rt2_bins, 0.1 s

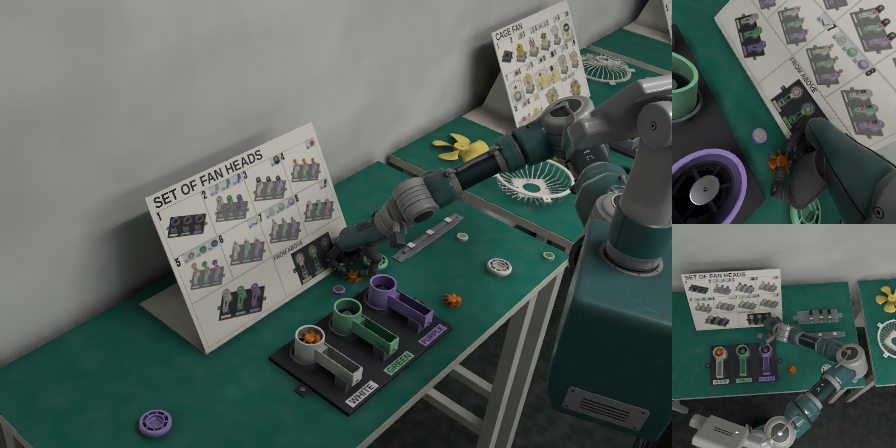R 519 -317 7, 0 0 -100, 98 17 0, 12, tips 17 27 107, 17 66 107, 6 43 74, -9 40 66, -21 39 59. Base. Camera 150 927 1035, 26 -78 -57, -93 -36 7

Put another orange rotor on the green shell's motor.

0 128 128 128 128 128 128 242 128 128 128 128 128 128 128 128 128 128 128 128 128 128 128 128 128 128
